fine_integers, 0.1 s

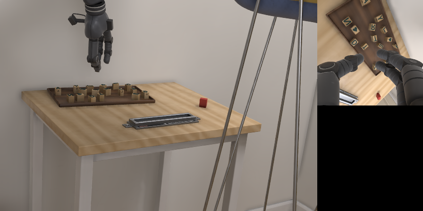R 745 -250 943, 14 -36 -92, 33 -86 38, 27, tips 0 -25 176, 15 24 178, -15 23 178. Base. Camera -189 944 1273, 49 -82 -29, -84 -53 9
74532,-24959,94321,27060,5048,984,2664,0,-2549,17643,1517,2384,17810,-1517,2345,17812,0,0,0

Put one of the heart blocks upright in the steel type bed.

76803,-24366,91025,27307,7055,-570,2688,0,-2572,17649,1517,2376,17822,-1517,2377,17822,-8,-3,2
